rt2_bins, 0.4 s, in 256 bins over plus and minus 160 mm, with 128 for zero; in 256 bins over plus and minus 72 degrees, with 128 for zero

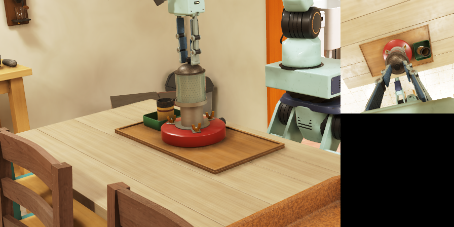R 527 2 254, 0 0 -100, -2 -100 0, 40. Base. Camera 1494 1187 547, -57 -77 -29, -79 61 -7

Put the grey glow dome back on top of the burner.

0 120 127 157 128 128 128 182 128 128 128
